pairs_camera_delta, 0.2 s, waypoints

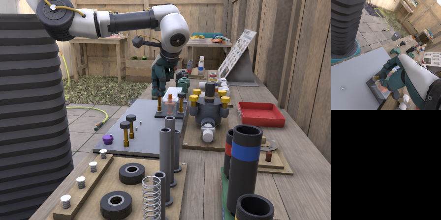R -18 -63 876, -1 94 33, -28 -32 91, 17, tips 14 28 124, 25 61 126, 7 60 125, -10 40 62, -21 39 56. Base. Camera 326, 0 -94 -33

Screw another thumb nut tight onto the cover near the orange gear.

position x=-2 y=+1 z=-3 rotation rx=+0.1 ry=+20.4 rz=+6.8 grip=-15 thumb thumb_x=+4 thumb_y=+25 thumb_z=-9 index index_x=-4 index_y=-15 index_z=-6 middle middle_x=-1 middle_y=-13 middle_z=-6 ring ring_x=+0 ring_y=+0 ring_z=-3 little little_x=+0 little_y=+0 little_z=-1 | base forward=+0 left=+0 turn_left=+0.0
